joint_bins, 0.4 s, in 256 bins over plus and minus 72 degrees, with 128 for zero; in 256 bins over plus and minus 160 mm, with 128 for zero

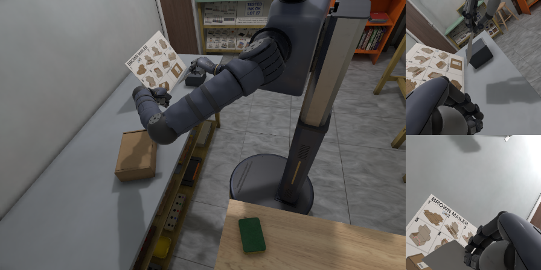R joints -8 7 -32 115 -73 -39 69, 516 -88 960, 82 -6 -57, 57 -4 82, 0, tips 15 42 124, 21 54 125, 4 53 125, -12 50 121, -28 51 109. L joints 60 49 -78 87 111 -43 -57, 547 146 905, 6 -20 -98, -26 94 -21, 0, tips 15 -41 124, 21 -51 126, 4 -50 125, -13 -51 122, -28 -53 109. Torso joints 753. Base. Camera -77 778 1583, 39 -56 -73, -88 -46 -12

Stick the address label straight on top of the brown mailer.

149 122 105 111 122 99 135 0 128 128 128 128 128 128 128 128 128 128 128 128 128 128 128 128 128 128 129 128 128 129 0 128 128 128 128 128 128 128 128 128 128 128 128 128 128 128 128 128 128 128
